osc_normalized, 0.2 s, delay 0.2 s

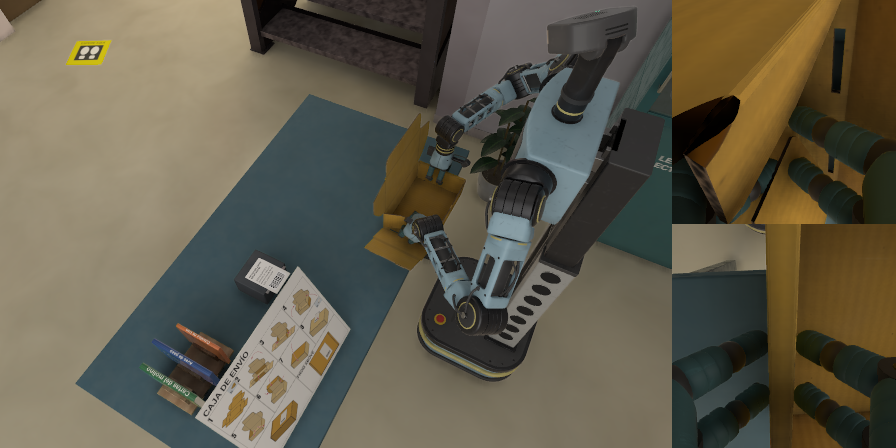R 330 -104 824, 0 7 -100, 2 100 7, 13, tips 19 -15 128, 19 14 128, -19 14 128, -19 -16 128. L 331 116 810, 35 -42 -84, 18 91 -38, 2, tips 18 10 129, 19 -8 128, -19 -9 129, -19 10 129. Base. Camera 108 932 2121, 29 -46 -84, -88 -48 -4

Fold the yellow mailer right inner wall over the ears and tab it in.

[-0.001, -0.017, -0.006, 0.084, -0.006, 0.001, 1.00, 0.000, 0.072, -0.026, 0.000, -0.114, -0.042, 0.000, -0.116, -0.046, 0.000, 0.112, -0.041, 0.000, 0.000, 0.000, 0.000, 0.000, 0.000, 0.97, 0.000, 0.013, 0.002, 0.000, -0.015, 0.006, 0.000, -0.022, 0.007, 0.000, 0.015, 0.005, 0.000, 0.000, 0.000]
